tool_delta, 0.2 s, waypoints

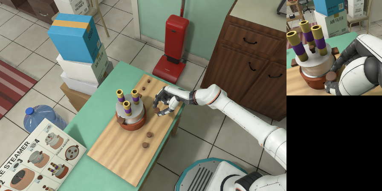R 27 904 436, -59 75 -30, -45 0 89, 11, tips 21 44 176, 22 88 178, 9 64 89, -14 60 80, -31 59 72. Camera 1090, -5 87 50, 100 5 0

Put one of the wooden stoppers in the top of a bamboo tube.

R587518456498501503489t501511497i502489497m500500500r500500500l501499502
